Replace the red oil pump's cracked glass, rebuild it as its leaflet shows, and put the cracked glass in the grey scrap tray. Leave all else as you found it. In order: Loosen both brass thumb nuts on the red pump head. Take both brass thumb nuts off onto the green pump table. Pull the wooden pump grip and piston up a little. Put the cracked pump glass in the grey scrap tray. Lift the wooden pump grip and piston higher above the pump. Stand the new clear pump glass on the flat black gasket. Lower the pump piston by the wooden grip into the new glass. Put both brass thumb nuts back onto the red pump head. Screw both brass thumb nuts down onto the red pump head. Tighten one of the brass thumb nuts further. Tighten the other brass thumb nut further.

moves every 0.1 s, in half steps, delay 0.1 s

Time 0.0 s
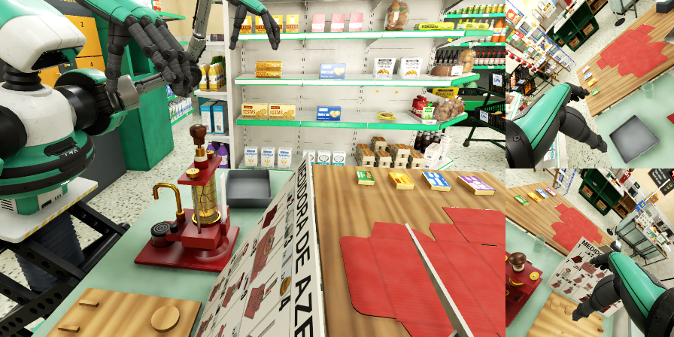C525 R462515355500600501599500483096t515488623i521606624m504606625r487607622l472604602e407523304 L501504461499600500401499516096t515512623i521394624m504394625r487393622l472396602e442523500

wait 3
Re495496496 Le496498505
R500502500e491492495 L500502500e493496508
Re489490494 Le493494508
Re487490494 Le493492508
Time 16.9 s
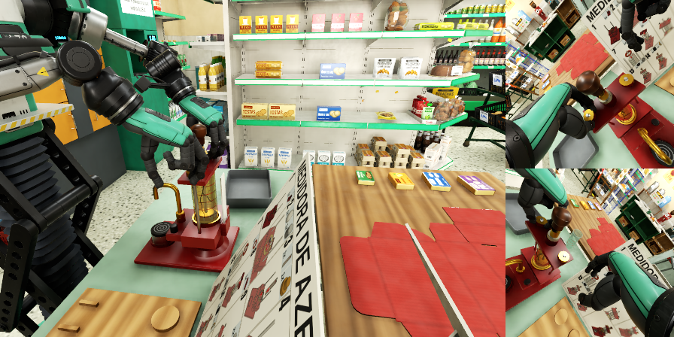C525 R465556361500600500595500531043t515518625i524576626m506576626r490540566l479539560e375520305 L471563408499600500403499526014t505469623i523445623m508435625r490459557l478460552e424515498

L510498508500446500500t521454473i498511495m497527486r499499499l500499499
L510500509502446501500t522454474i499510495m496526486r499499499
L510500509502446501500t523455476m497525487e511508455
L506500506502452501500t516455475m499523488r500498499
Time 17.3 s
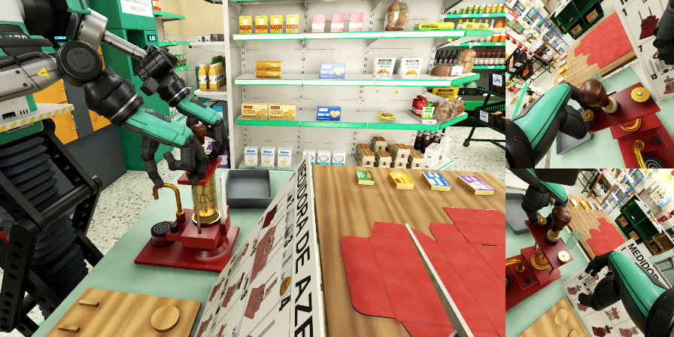C525 R465556362500600500595500531043t515518625i524576626m506576626r490540566l479539560e375520305 L472563409500600499400500490016t514470624i524442624m506437624r490458556l478459551e426518489

L506500500502462501500i496516493
L505500497502478501500t500457476i496518492m500518490
Lt493463479i496519491m502517491
Lt492479486
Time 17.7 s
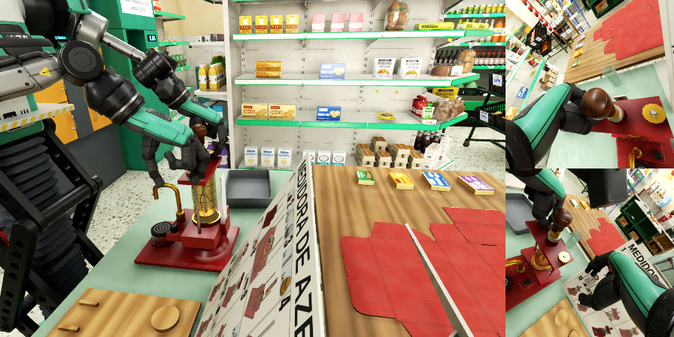C525 R466556362500600499595500531043t515518625i524576626m506576626r490540566l479539560e375520305 L474563410500600501405500468000t530446615i523443623m507445622r490457556l478459551e426519485

L492496493498500499500t492479487i496519492m497515493
Lt491480489i496518493m498513494
Lt491482490i495516494m499512495
Lt490485493i494515494m500511495
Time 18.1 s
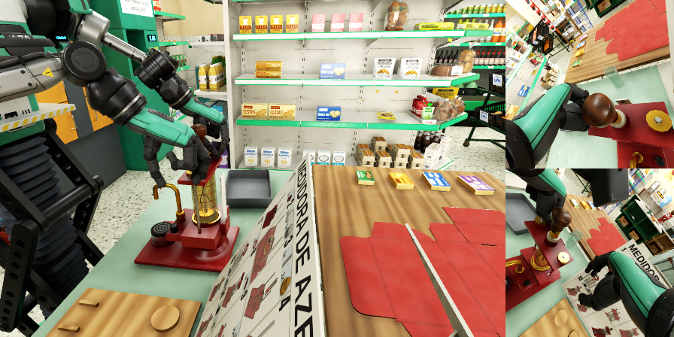C525 R466556362500600499595500531043t515518625i524576626m506576626r490540566l479539560e375520305 L474563410500600500405500467000t530447617i525443624m506447622r490457556l478459551e426519485

Lt496488494
Lt493500500i499506498m498503498r500501502l500501501
Lt488521506i499491501m498489501r500503505l501501503
Lt488535507i501482501m499479502r500501507l501502507
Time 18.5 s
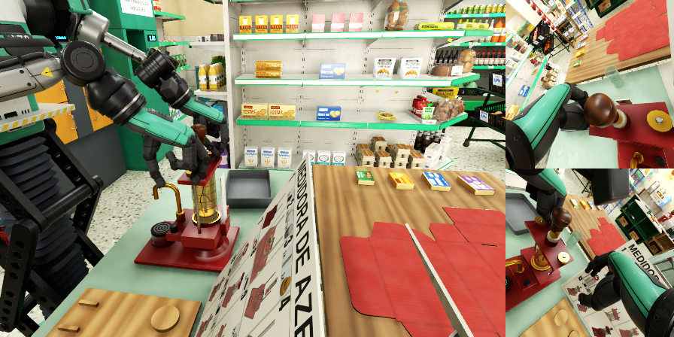C525 R466556362500600499595500531043t515518625i524576626m506576626r490540566l479539560e375520305 L474563410500600500405500467000t530447617i524443625m508446623r490457557l478459551e426519485

Lt487537507i501482501m500478502r500501505l501501505
Lt485538505m499485501
Lt486525500i499496500m499495500r500500502l500500502
Lt496504500r500500502
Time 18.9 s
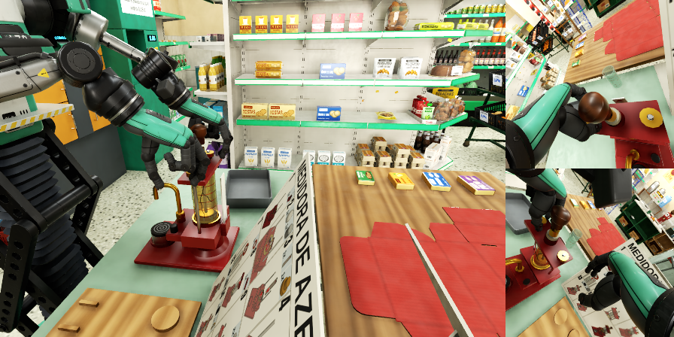C525 R465556361500600500595500531043t515518625i524576626m506576626r490540566l479539560e375520305 L473563409500600500405500468047t515486624i524424626m506423625r490459563l479460557e426519484

L500496500t501495500m500501500r500500502l500500502
L500482500t504491501r500500502
L501470504500506500500r500501501
L503470518500524500500r500501501
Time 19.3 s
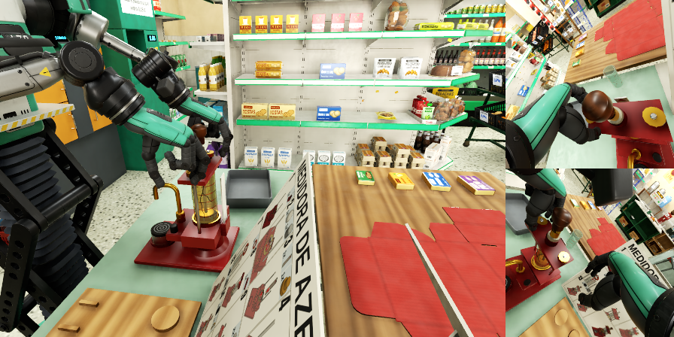C525 R466556362500600500595500531043t515518625i524576626m506576626r490540566l479539560e375520305 L473561410500600500405500468045t514484624i523424626m506423625r490459565l478461559e427518485

R499498504500502500500 L504480533500544500500
R501498515500516500500 L505490544500556500500
R504500527500534500500 L506496546500560500500e476470591
R505502537500550500500 L506498546500560500500e471466587
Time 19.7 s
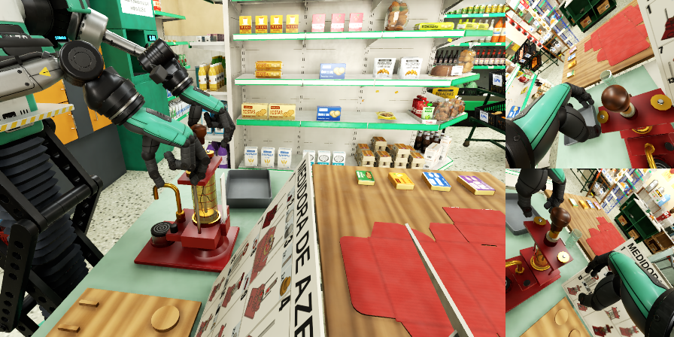C525 R466556363500600500597500524043t515518625i524576626m506576626r490540566l479539560e376522307 L474557416500600500400500499044t515483625i523424626m506423625r490460566l478461559e424514501

R505502542500558500500 L506498546498560499500e467466582
R505500544500562500500 L506498546498560499500
R505502544500562500500 L507500544498558499500
R507500544498562499500 L506498538499550502500
